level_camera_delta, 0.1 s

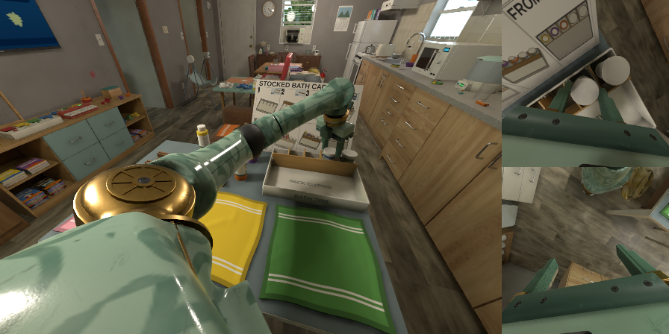R 399 195 -199, 0 100 0, -47 0 88, 110. L 292 344 545, 23 96 13, 49 0 -87, 49. Base. Head 62 38. Camera 434, 0 61 79, 100 0 0

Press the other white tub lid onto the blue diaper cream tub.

R501500501500500500500 L500510500499500501489 B500500500 E500500
